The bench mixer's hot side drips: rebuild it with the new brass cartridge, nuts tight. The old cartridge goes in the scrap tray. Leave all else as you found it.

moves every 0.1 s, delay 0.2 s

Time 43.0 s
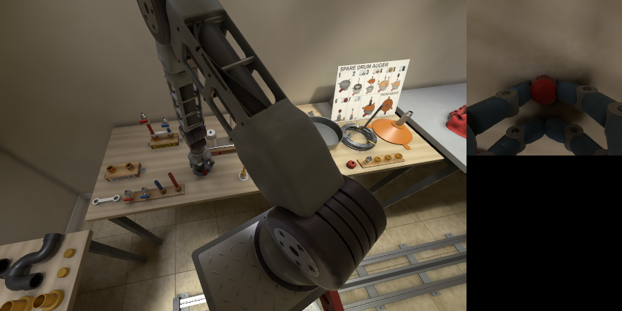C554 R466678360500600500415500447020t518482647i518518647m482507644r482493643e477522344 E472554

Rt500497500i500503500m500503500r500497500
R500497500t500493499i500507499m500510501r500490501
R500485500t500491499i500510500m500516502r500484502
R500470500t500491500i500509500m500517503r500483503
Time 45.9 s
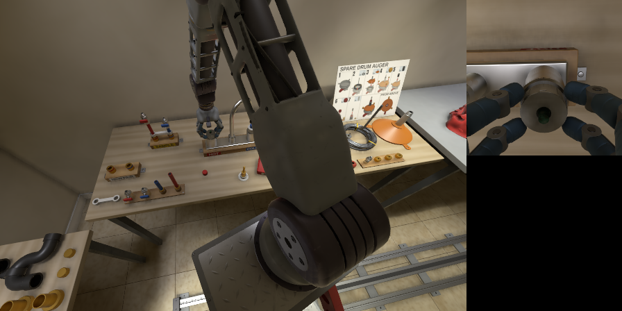C554 R475651393500600500401500483032t518476646i518525646m482523646r482476646e497509346 E472554

Rt500504500i500496500m500495500r500504500
R500500500500501500500t500499500i500496500m500501500r500504500
R500498500t500502499i500497499m500496498r500503499
R500488500t500506498i500491497m500490496r500509497
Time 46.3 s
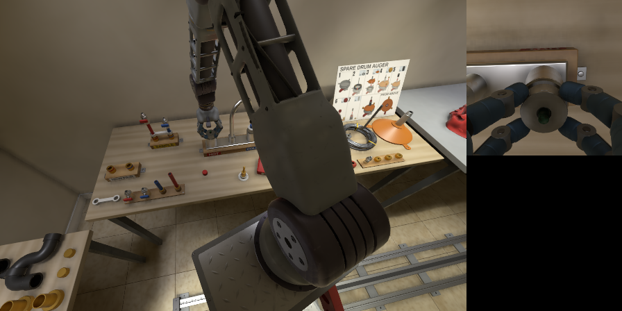C554 R475651393500600500401500484026t518479646i518521646m482520647r482479646e497509346 E472554

R500476499t500512496i500486495m500483494r500514495
R502468496t500512496i500485494m500483494r500516494
R504468491500499500500m500486495r500514495
R508479478
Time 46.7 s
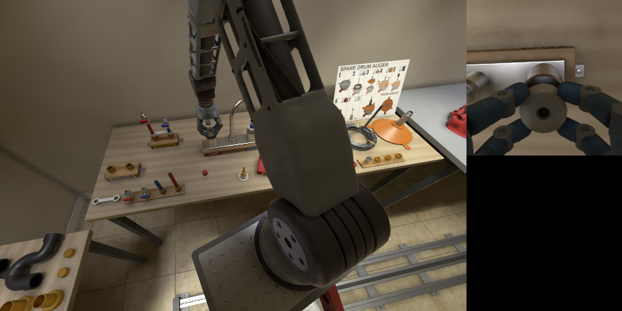C554 R475646393500600500401500485024t519480646i518520646m482517646r482481646e498506344 E472554

R512494467i500486495
R514509461
R514520461
R512532465500499500500
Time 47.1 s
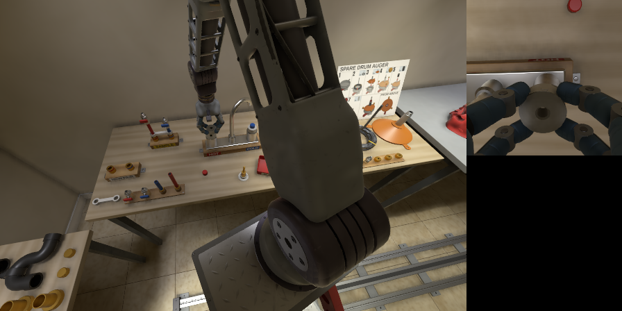C554 R478638385500600500401500484023t519480646i518519646m482516645r482483645e501496336 E472554

R511541471
R507549481
R504554489
R501554495
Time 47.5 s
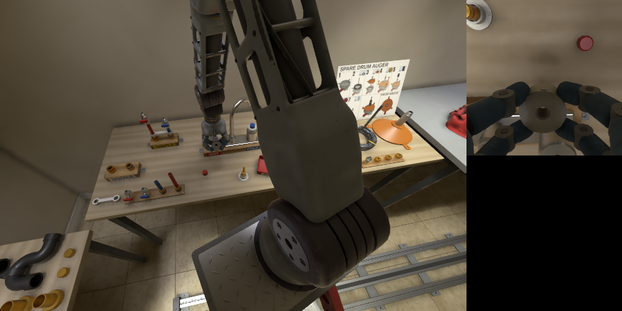C554 R483650370500600500401500483023t519480646i518519646m482516645r482483645e499499338 E472554

R501548498500499500500
R500534500
R500521500
R500509500
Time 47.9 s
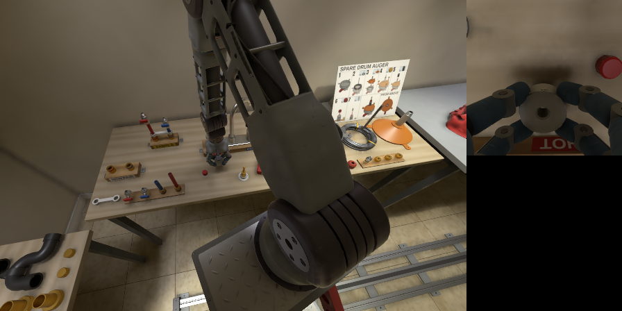C554 R485672367500600500402500483023t519480646i518519646m482516645r482483645e493516349 E472554

hold
hold
hold
Rt499505498i500493498m500494498r500506498
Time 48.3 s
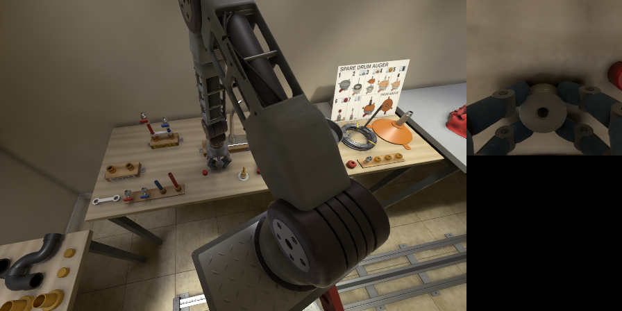C554 R485677367500600500402500482022t519481646i518519646m482516645r482483645e492521352 E472554

Rt499500500i500499500m500499500r500501500
R500500500500501500500t500499500i500501500m500501500r500499500
hold
Rt500499500i500501500m500501500r500499500
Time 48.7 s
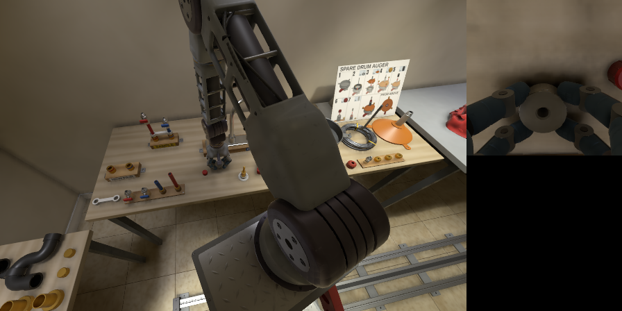C554 R485677367500600500402500482024t519480646i518520646m482517646r482482646e492521352 E472554

R500500500500501500500t500499500r500499500
Rt500495500i500505500m500505500r500495500
R500498500t500490500i500510500m500511500r500489500
R500488500t499488500i500513500m500514500r500485500
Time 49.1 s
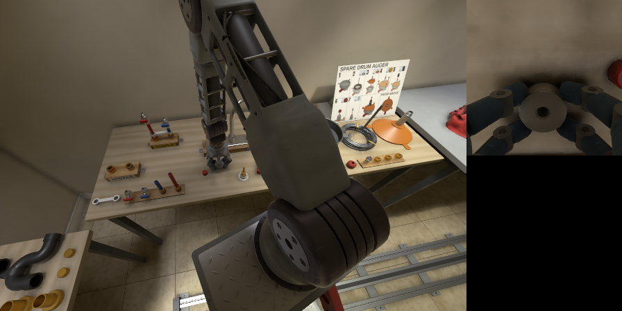C554 R485677367500600500401500484027t519478646i518522646m482518646r482480646e492521352 E472554

R500475500m500512500
R500461500
R500454501500502500500m500504500
R498451505500511500500r500499501
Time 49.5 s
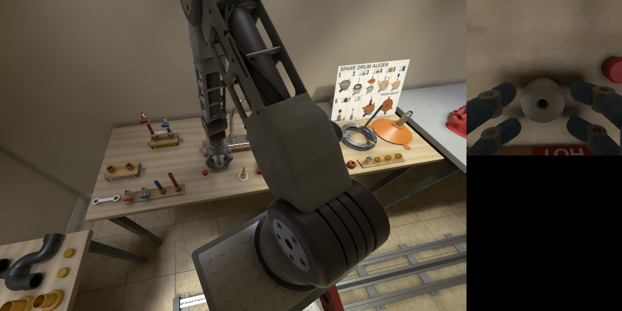C554 R485672367500600500401500484050t519467646i518533646m482531646r482468646e493516349 E472554

R496454510499523500500
R494457517500536500500
R492462524500547500500
R489470530500552500500
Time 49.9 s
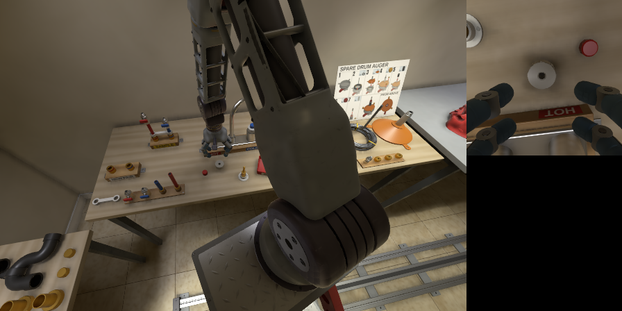C554 R484653369500600500400500500053t518465646i518535646m482534646r482464647e498501339 E472554

R487478534500553500500
R486487536500553500500
R488497535500551500500
R491509527500543500500
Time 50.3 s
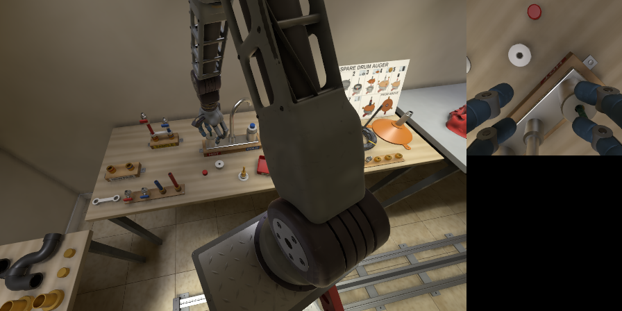C554 R479638383500600500432500573054t518465646i518535646m482534646r482465647e501497336 E472554

R494520517500531500500
R496533509501517500500
R498540503
R500537500
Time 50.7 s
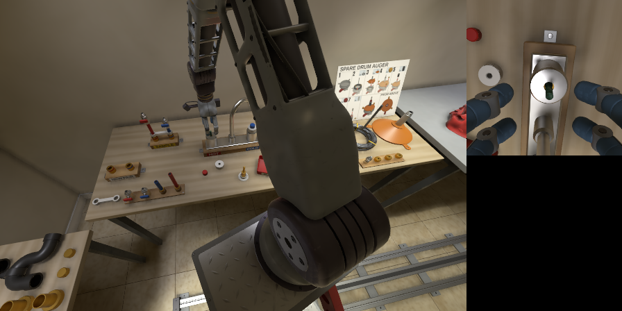C554 R475642393500600500477500597054t518465646i518535646m482534646r482465647e499503342 E472554

R501528500
R500515500
hold
hold
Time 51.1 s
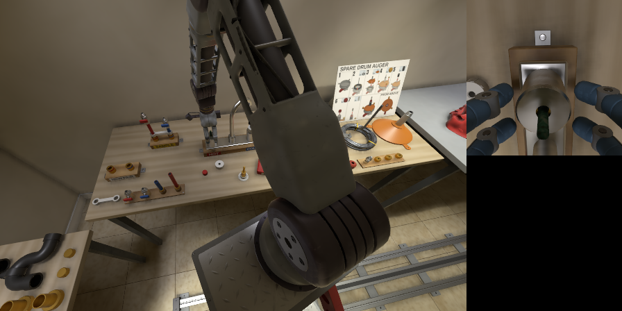C554 R475657393500600500482500598054t518465646i518535646m482534646r482465647e496513348 E472554

hold
Rt500501501i500499501m500499501r500502500
Rt500504501i500496501m500496501r500505500
R500500500499501500500t500505500
Rt500506500i500495500m500495500r500506500
R501500500500501500500t500506500i500494500m500494500r500506500
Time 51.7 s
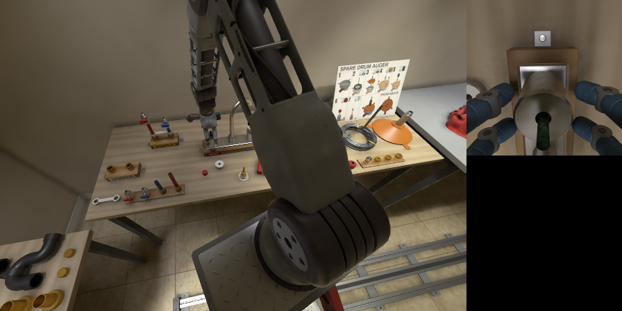C554 R475658393500600500482500598050t518468647i518533647m482533647r482467647e496514349 E472554

Rt500505500i500494500m500494500r500506500
R500500500t500506500i500494500m500494500r500506500
R499499500500501500500t500501500i500494500m500499500r500506500
R500489500t500504499i500495499m500495499r500505499
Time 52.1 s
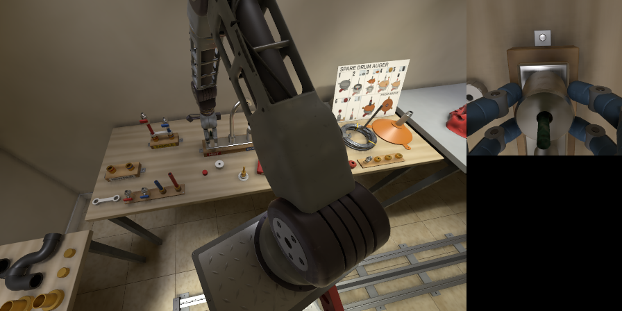C554 R475658393500600500484500599038t518474647i518527647m482527647r482473647e496513349 E472554

R500476500t500509497i500487496m500486496r500512496
R500461500t500514495i500480493m500479493r500519493
R500452500t500515495i500479492m500478492r500521492
R499449499500499500500i500480493m500479493
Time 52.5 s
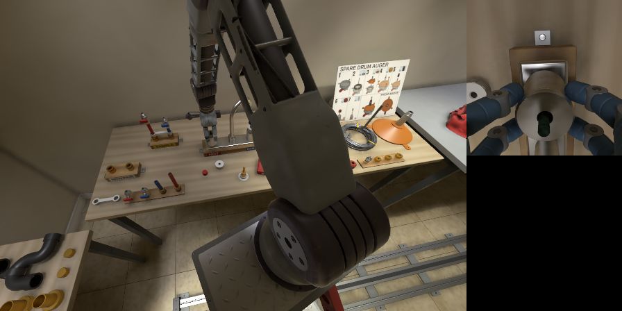C554 R475653393500600500484500599035t518475647i518526647m482526647r482475647e497510347 E472554

R496455498
R487469495
R477483492
R466497488
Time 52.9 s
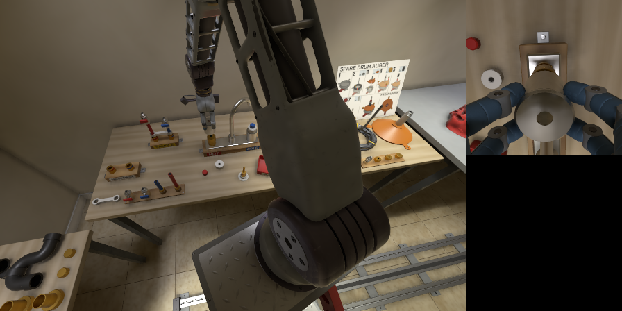C554 R474633393500600501484499599033t519476646i518525646m482525646r482476646e501498337 E472554

R459507485
R458518485
R462526487
R469534489
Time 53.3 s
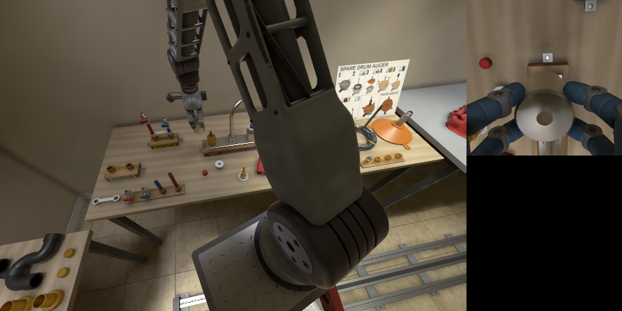C554 R461630388500600500484500599033t519476646i518525646m482525646r482476646e494497333 E472554

R475540491500499501500
R483546494
R491550497
R496549499
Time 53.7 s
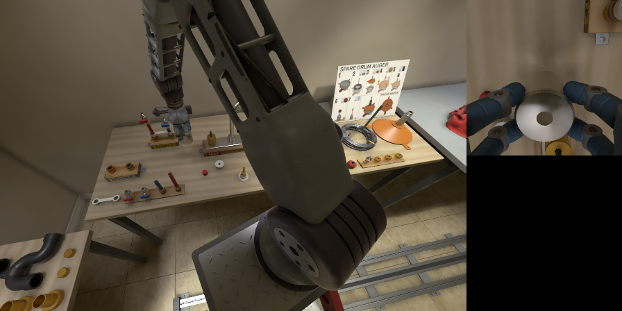C554 R448644384500600500483500599033t519476646i518525646m482525646r482476646e483507336 E472554

R499544500
R500532500
R500519500
R500508500
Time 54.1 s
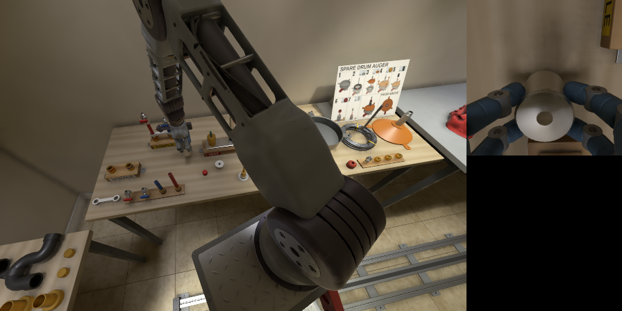C554 R445666383500600500483500598033t519476646i518525646m482525646r482476646e476524343 E472554

hold
hold
Rt500510497i500485495m500485495r500515495
Rt500503499i500495499m500495499r500505499
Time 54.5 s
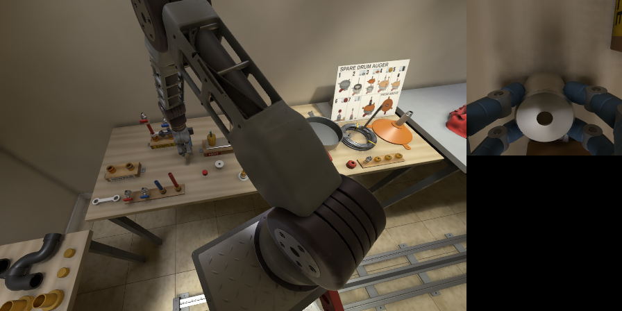C554 R445669383500600500483500598033t519476646i518525646m482525646r482476646e475525344 E472554

Rt500499500i500501500m500501500r500500501
Rr500499500
R500500500500501500500t500499500
Rt500499500i500501500m500501500r500499499
R500500500500501500500t500497500i500502500m500503500r500498500
R500499500t500495500i500505500m500505500r500495500
R500490500
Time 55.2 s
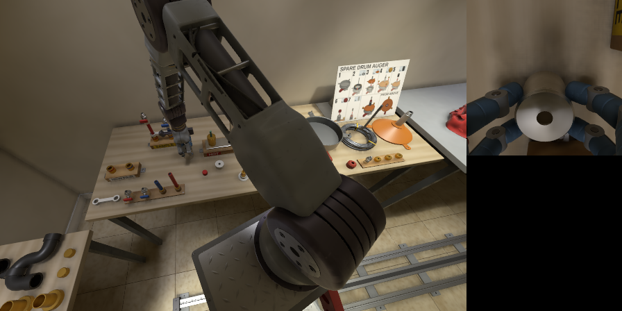C554 R445669383500600500484500599038t519474646i518527647m482528647r482473647e475525344 E472554

R500479500i500502500m500502500r500497500
R502468501
R505463502m500499500
R510462504
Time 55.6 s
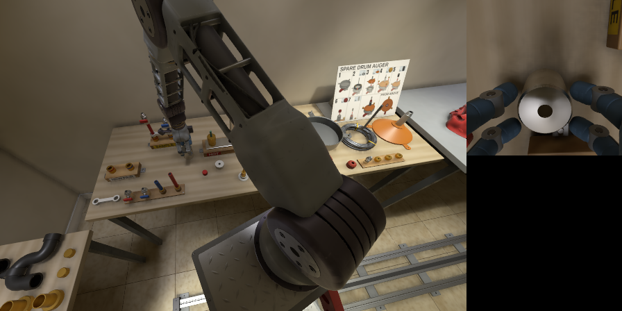C554 R445665383500600500484500599046t519469646i518531647m482532647r482469647e476522342 E472554

R514464505500502499500
R521468507500512499500
R525471509499525500500
R529477511499540500500
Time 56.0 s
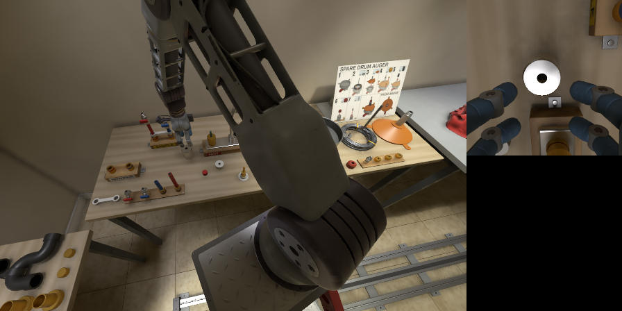C554 R449650384500600500485499599046t519469646i518531647m482531647r482469647e482510338 E472554

R531482511500552500500
R534489512500557499500
R535494512500558499500
R530501511500559500500
